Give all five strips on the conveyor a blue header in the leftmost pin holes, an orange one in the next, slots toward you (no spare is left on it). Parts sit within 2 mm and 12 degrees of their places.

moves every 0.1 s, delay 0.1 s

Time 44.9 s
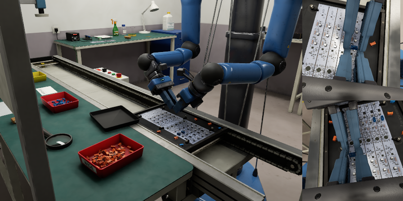C521 R525597478550564442424499435016e552555569 L527599475458576549576500565011e620555488

R494496506496488514500 L506500492491509503500
R493496507493480523500 L507501489485514504500
R492497508492473530484 L508501488480520504500
R492497508492469532500 L509501487477525504500
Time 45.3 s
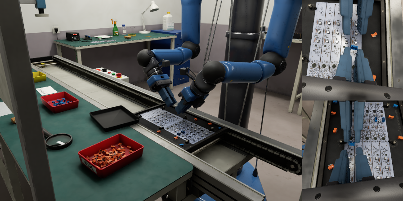C521 R522595481544573447445476420016e552555569 L530599471462582542586515550011e620555489

R491497508493466532500 L509501486476528504500
R491497509494463531500 L509502485476529503500
R491497509496462530500 L509502485477530501500
R490498508498461528500 L508501485478532499500
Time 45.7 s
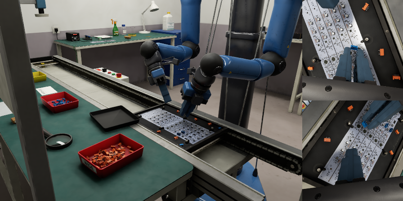C521 R519594484532585458500455411000e551555569 L534600465470592527595529509011e620555489

R491498508499460527500 L508501485479532497500
R491497508501459525500 L509502486480532496500
R491497508503458524500 L508502486481531495500
R491497508505457522500 L507503488484527494500
